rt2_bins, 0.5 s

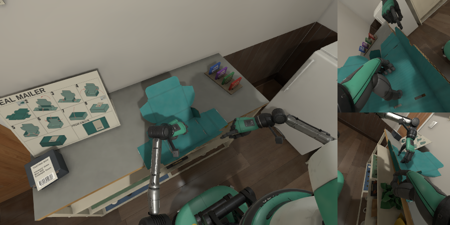R 375 -187 816, 9 18 -98, 44 88 20, 0, tips 33 78 94, 29 110 121, 5 41 64, -10 38 59, -22 37 54. L 502 66 818, 14 0 -99, -10 100 -1, 62, tips 14 -8 124, 21 -86 125, 4 -85 125, -13 -86 122, -28 -88 109. Base. Camera 222 260 1578, 47 -25 -85, -46 -89 0

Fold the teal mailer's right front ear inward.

0 167 132 149 111 135 149 255 128 128 128 127 127 129 128 128 128 128 128 128 128 128 128 128 128 130 128 128 128 92 129 128 129 128 128 128 128 128 128 128 128 128 128 128 128 128 128 128
